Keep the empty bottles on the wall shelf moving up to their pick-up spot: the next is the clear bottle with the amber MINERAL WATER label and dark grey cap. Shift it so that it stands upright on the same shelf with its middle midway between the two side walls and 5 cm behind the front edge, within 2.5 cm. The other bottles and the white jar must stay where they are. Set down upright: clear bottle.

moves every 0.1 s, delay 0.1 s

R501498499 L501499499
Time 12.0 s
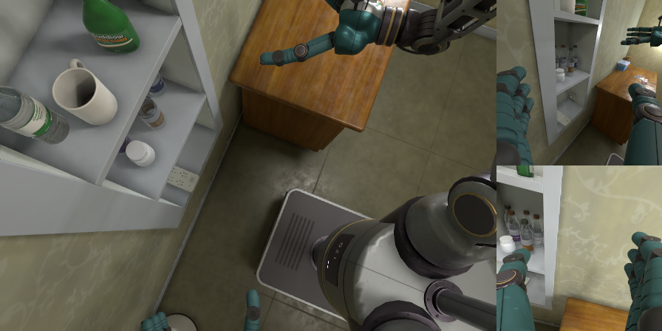C580 R517682379406518528524480595202t500381732i537616735m500616735r463616735e614557334 L471700200476508597596491525202t500620732i537383734m500383734r463383734e503583097

R499500494499499499500t500506500i500494500m500494500r500494500
R495502485498497498500t500511500i500489500m500489500r500489500
R489504474496495496500t500511500i500489500m500489500r500489500
R485506466495493494500t500509499i500489499m500489499r500489499
R482508460494492493500t500507499i500489499m500489499r500489499
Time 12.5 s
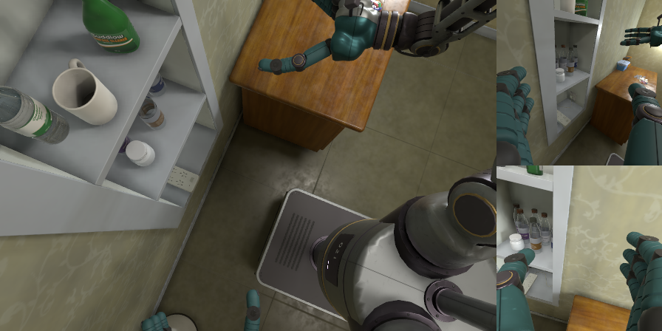C580 R514684371405523522518483597185t500392732i537605735m500605735r463605735e614556332 L471700200476508597596490525202t500620732i537383734m500383734r463383734e503583097

R480509456493491492500t500506500i500489500m500489500r500489500
R477510455493491491500t500506500i500488500m500488500r500488500 L501498500
R475510456494491490500t500507500i500487500m500487500r500487500
R473511457495492490500t500508500i500488500m500488500r500488500
R470511459495494491500t500509499i500488500m500488500r500488500
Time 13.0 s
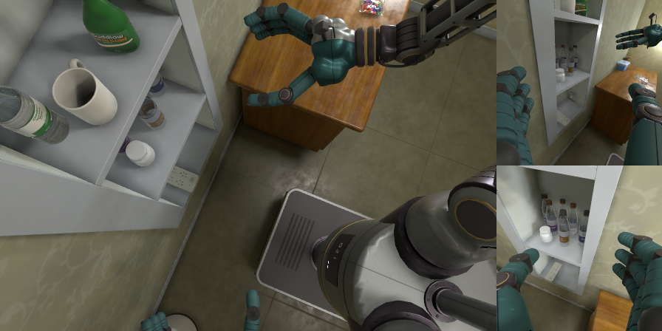C580 R500691346408539503501494600154t500402732i537585734m500585734r463585734e611551325 L471700200476508597596490525202t500620732i537383734m500383734r463383734e503583097

R467511462496496491500t500509499i500487500m500487500r500487500
R464511465497498491500t500510499i500488500m500488500r500488500
R460512470498500491500t500510500i500488500m500488500r500488500
R457513475499503492500t500511500i500488500m500488500r500488500
R455515482499505493500t500512500i500488500m500488500r500488500
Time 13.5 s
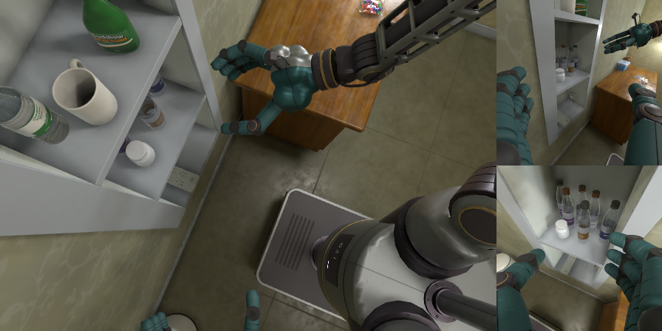C580 R479699328415553499499500600123t500416732i537567734m500567734r463567734e599551324 L471700200476508597596490525202t500620732i537383734m500383734r463383734e503583097

R454517488500507493500t500512500i500488500m500488500r500488500
R457516496501507494500t500512500i500495500m500495500r500495500
R464514502501506495500t500511500i500495500m500495500r500495500
R474511507501506497500t500512500i500496500m500496500r500496500
R483508509501505498500t500512500
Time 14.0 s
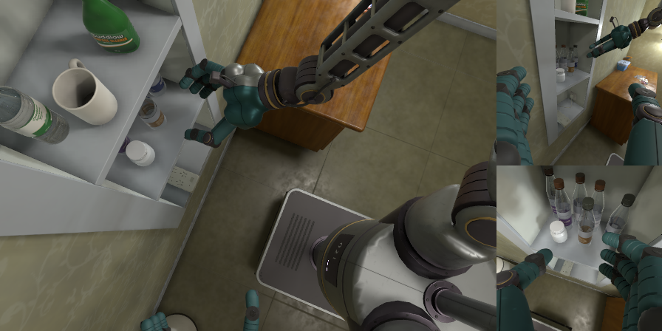C580 R458708326421561507509501600095t500432732i537556734m500556734r463556734e578555323 L470700200476508597596490525202t500620732i537383734m500383734r463383734e503583097

R491504507t500505500i500500501m500500501r500500501e480504494
R497501505t500505500i500496500m500496500r500496500e488502496
Rt500502500i500499500m500499500r500499500e494501498
Rt500505501
Rt500503500i500499500m500499500r500499500
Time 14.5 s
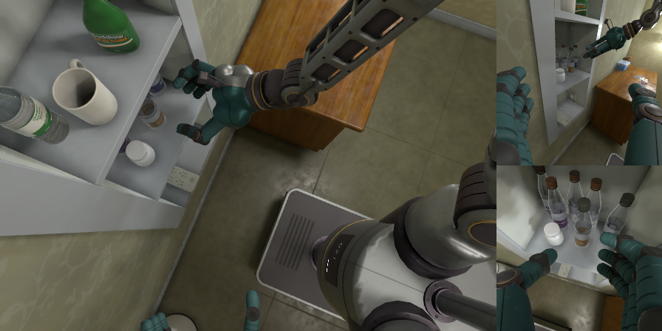C580 R455710327422562509512500599084t500440732i537553735m500553735r463553735e574556321 L471700200476508597596490525202t500620732i537383734m500383734r463383734e504583097

Rt500509499i500496499m500496499r500496499
Rt500502500i500500499m500500499r500500499
R503497501i500502500m500502500r500502500
R503497502
hold
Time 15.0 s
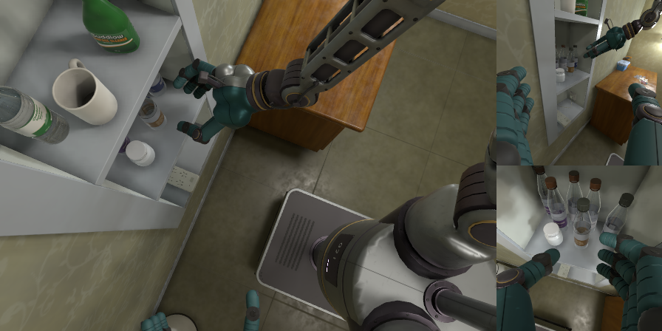C580 R455709328422562510512500599080t500444732i537553734m500553734r463553734e574556321 L471700200476508597596490525202t500620732i537383734m500383734r463383734e503583097

hold
hold
R491505502e482506497
R481512504e470512497
R471519505e463519501
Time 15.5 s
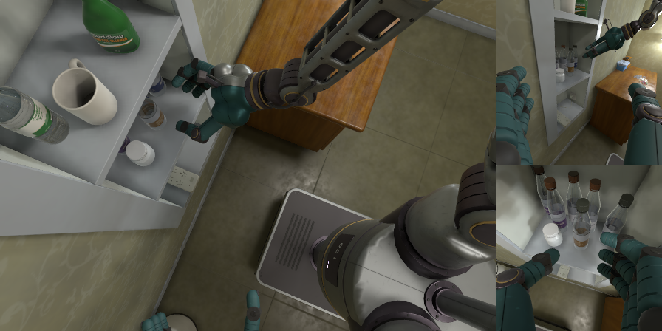C580 R452712328422562509511500599081t500444732i537554734m500554734r463554734e569558320 L471700200476508597596491525202t500620732i537383734m500383734r463383734e504583097

R468521507e460521499
R467521507e457521495
R468520507e460523496
R468520507500501501500e464525499
R468521507
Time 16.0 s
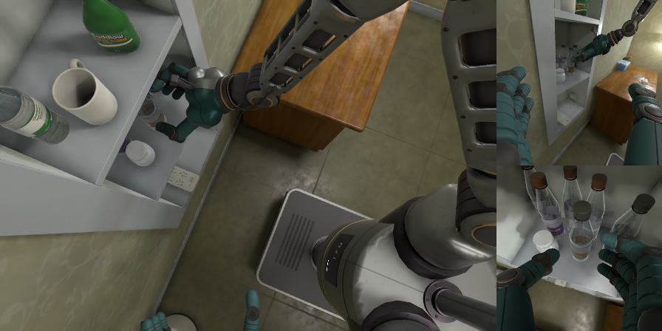C580 R435723332422562509511500599081t500444732i537554734m500554734r463554734e553566320 L471700200476508597596490525202t500620732i537383734m500383734r463383734e503582097

R471519506e466523492
R475515505e469519488
R483510503
R489506503
R496502502
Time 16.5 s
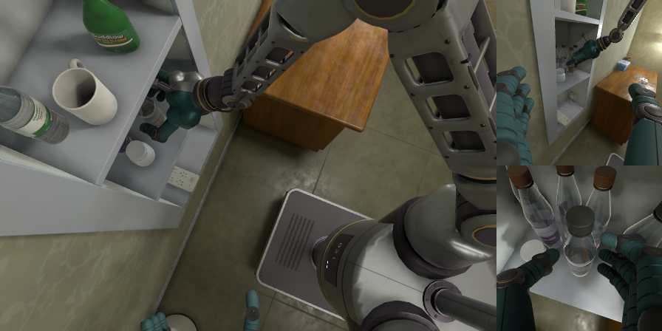C580 R422732334422562509512501599081t500444732i537554734m500554734r463554734e540577319 L470700200476508597596490525202t500620732i537383734m500383734r463383734e504582097

hold
hold
hold
Rt500513500m500493500
R501499501m500496502
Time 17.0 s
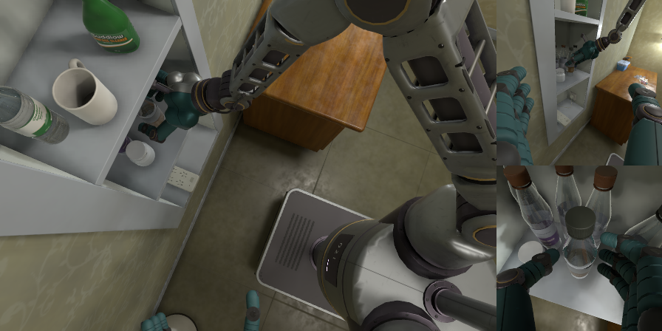C580 R421732334422561509512500599081t500444732i537554734m500554734r463554734e538578318 L471700200476508597596490525202t500620732i537383734m500383734r463383734e504583097

Rt500513500m500496502
Rm500496502
Rm500496502
Rm500495502
Rm500495502
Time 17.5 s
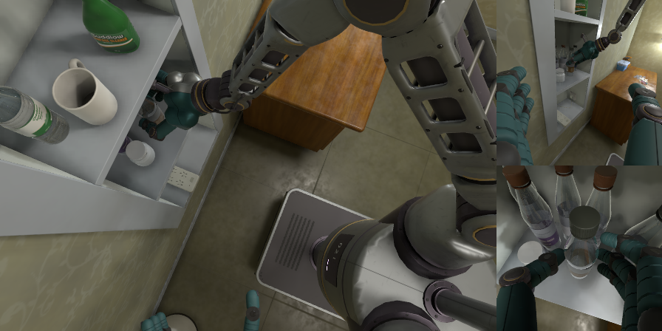C580 R421732334422561509512500599060t500458732i537554734m500546738r463554734e538578318 L471700200476508597596490525202t500620732i537383734m500383734r463383734e504583097

Rm500494501
Rm500493500
Rt500502499m500491499
Rt500503499
Rt500504498
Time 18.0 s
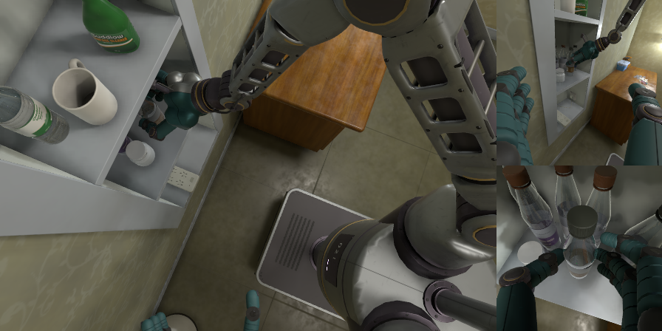C580 R421732334422561509512500599056t500457732i537554734m500541739r463554734e538578318 L471700200476508597596490525202t500620732i537383734m500383734r463383734e504583097

Rt500506498
Rt500507498
R501498500
hold
hold
R502498500
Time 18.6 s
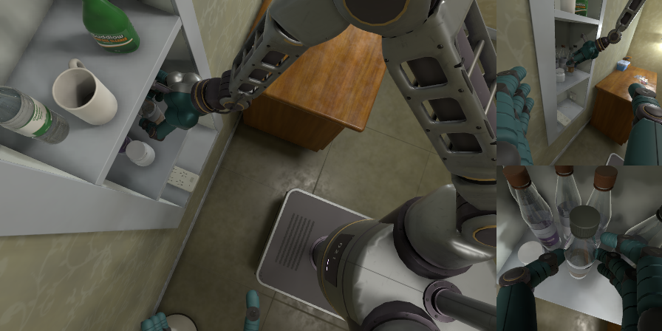C580 R421732334422561509512500599055t500459731i537554734m500542739r463554734e538578318 L471700200476508597596490525202t500620732i537383734m500383734r463383734e504583097

hold
hold
R501495501
R501492501
R501489500
R502489500
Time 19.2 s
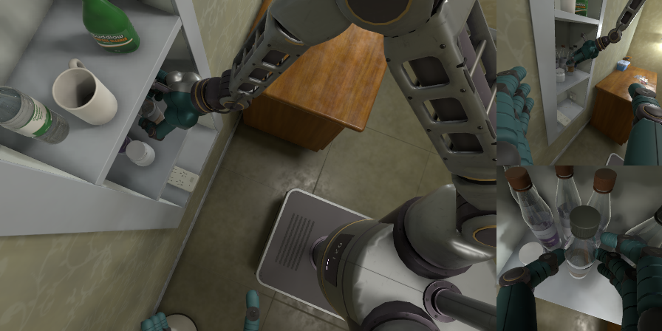C580 R421731334421561509512500599055t500459731i537554734m500542739r463554734e538577317 L471700200476508597596490525202t500620732i537383734m500383734r463383734e504583097

R502492500
hold
hold
hold
R506498495
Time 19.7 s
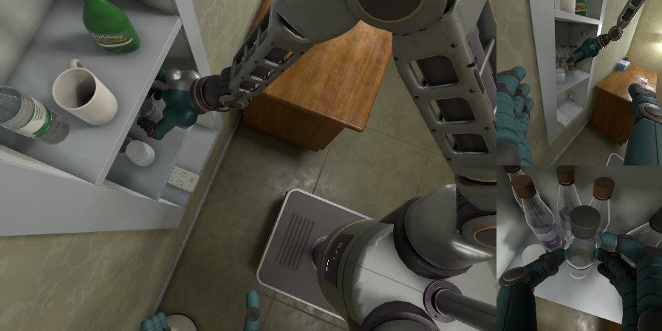C580 R421728334422561509512500599055t500459731i537554734m500542739r463554734e540575317 L471700200476508597596490525202t500620732i537383734m500383734r463383734e504583097

R510498487501499500500
R514498480502499500500
R515498476502498501500e495496489
R516499476502498501500e495497490
R515501478e494498490
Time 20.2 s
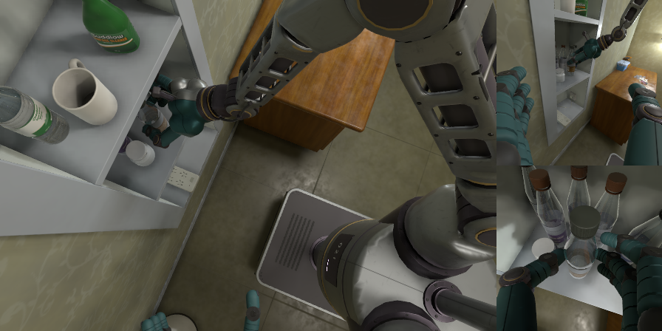C580 R427728325421561509510498600055t500459731i537554734m500542739r463554734e539572311 L471700200476508597596490525202t500620732i537383734m500383734r463383734e503583097

R511506483501499500500e491503492
R507510489e490508497
R504509496
R502506499
hold
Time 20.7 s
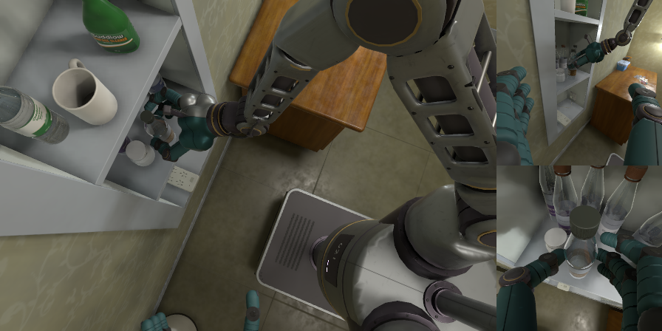C580 R430732318421560509509496600055t500459731i537554734m500542739r463554734e536573309 L471700200476508597596490525202t500620732i537383734m500383734r463383734e503583097

hold
hold
Rt500487500m500508500
Rm500509500
Rt500487500m500509500
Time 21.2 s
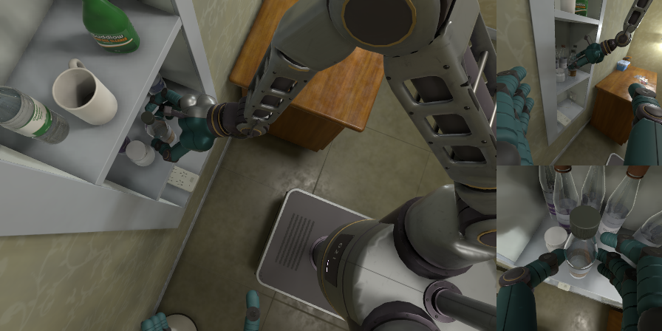C580 R430733318421560509509496600061t500455731i537554734m500544739r463554734e535574309 L471700200476508597596490525202t500620732i537383734m500383734r463383734e504583097

Rt500487500m500505499
Rt500493500m500504498
Rt500497500m500504498
Rm500504498
Rt500501501m500503498
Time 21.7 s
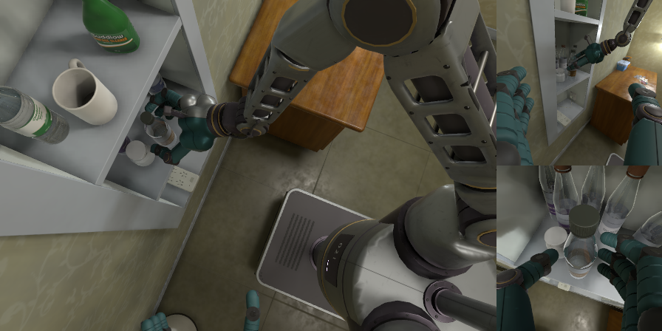C580 R430733318421560509509496600082t500442731i537554734m500553737r463554734e535574309 L471700200476508597596490525202t500620732i537383734m500383734r463383734e504583097

hold
Rm500500498
hold
hold
R506495500
R512491500
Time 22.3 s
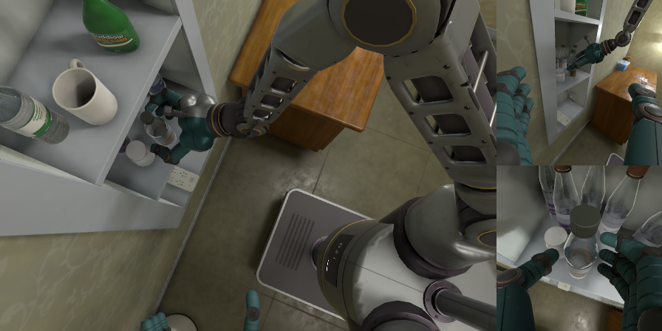C580 R431732318421560509509496600083t500443732i537554734m500554734r463554734e536573309 L471700200476508597596490525202t500620732i537383734m500383734r463383734e504583097

R520485499
R525480498
R531475497
R536471496e533475501
R540469495e539473502
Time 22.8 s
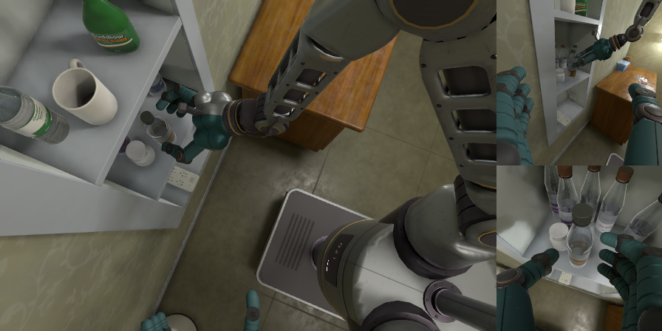C580 R445722317421560509509496600083t500443732i537554734m500554734r463554734e548563309 L471700200476508597596490525202t500620732i537383734m500383734r463383734e503583097

R541468495e542473501
R539469495e543475500
R536472496
R530477497
R523482498
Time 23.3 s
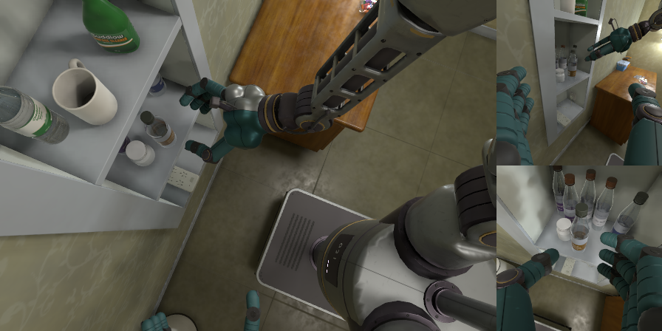C580 R462708315421560510509496600083t500443732i537554734m500554734r463554734e567551308 L471700200476508597596490524202t500620732i537383734m500383734r463383734e503583097

R513489500
hold
hold
hold
hold
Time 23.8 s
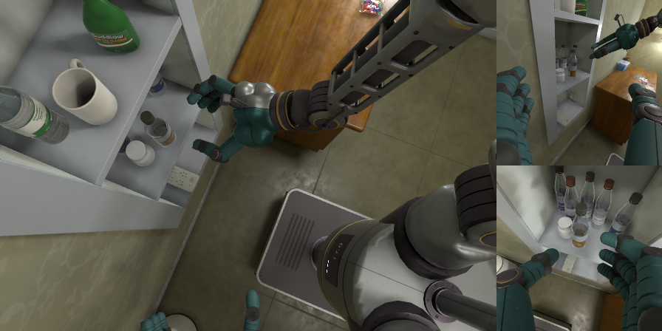C580 R467705314421560509509496600083t500443732i537554734m500554734r463554734e575548308 L470700200476508597596490525202t500620732i537383734m500383734r463383734e503583097

hold
hold
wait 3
R502498500
hold
hold
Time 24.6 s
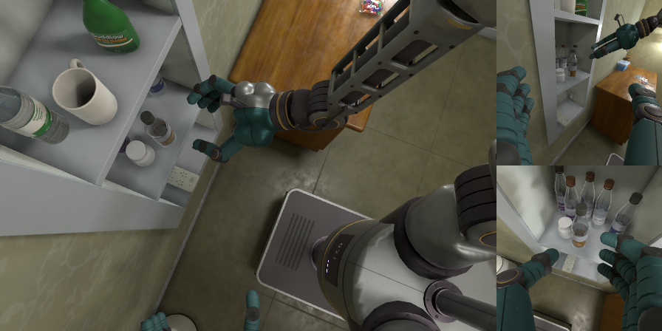C580 R467705314421560509509496600083t500443732i537554734m500554734r463554734e575547308 L471700200476508597596490525202t500620732i537383734m500383734r463383734e503583097

hold
hold
hold
hold
hold
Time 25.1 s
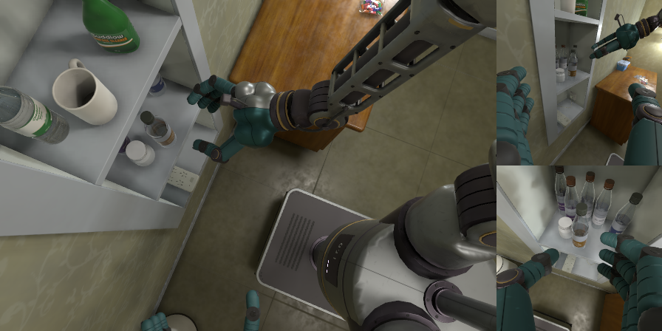C580 R467705314421560509509496600083t500443732i537554734m500554734r463554734e575547308 L471700200476508597596490525202t500620732i537383734m500383734r463383734e503583097

done
